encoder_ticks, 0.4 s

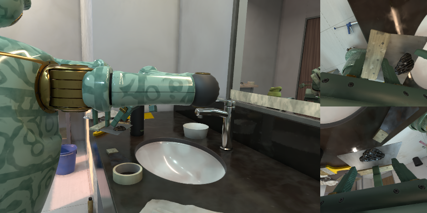R joints 97 76 -84 120 135 -76 -22, 437 -239 125, 8 58 -81, -99 13 -1, 85. L joints 110 -18 -96 64 134 -104 106, 448 -160 107, 1 1 -100, -13 -99 -1, 41. Torso joints 260. Camera -408 -507 347, 98 12 -18, 13 -99 2
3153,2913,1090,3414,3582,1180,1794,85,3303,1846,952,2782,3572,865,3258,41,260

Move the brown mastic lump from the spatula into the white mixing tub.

3116,2915,1081,3415,3549,1224,1761,85,3303,1846,952,2782,3572,865,3258,31,260
